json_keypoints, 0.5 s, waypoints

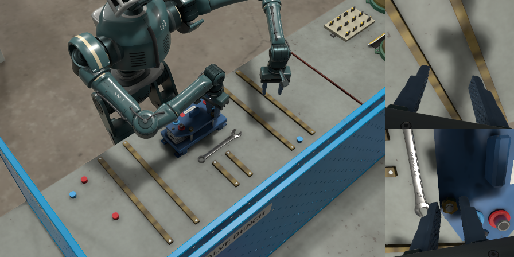R 359 102 951, 0 0 -100, -98 -18 0, 25. L 438 348 962, 0 0 -100, -62 -78 0, 52. Base. Camera 1197 -698 2364, -47 39 -80, 64 77 0
{"right": {"points": [359.0, 102.0, 1070.9, 381.5, 106.4, 951.0, 337.4, 98.2, 950.8]}, "left": {"points": [437.3, 347.5, 1082.1, 415.3, 319.5, 962.1, 460.1, 375.5, 962.2]}, "base": [0.0, 0.0, 0.000]}

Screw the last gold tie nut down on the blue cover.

{"right": {"points": [359.3, 101.9, 1074.6, 371.9, 121.0, 954.7, 346.9, 83.8, 954.5]}, "left": {"points": [437.2, 347.6, 1082.1, 415.2, 319.6, 962.0, 460.0, 375.7, 962.2]}}
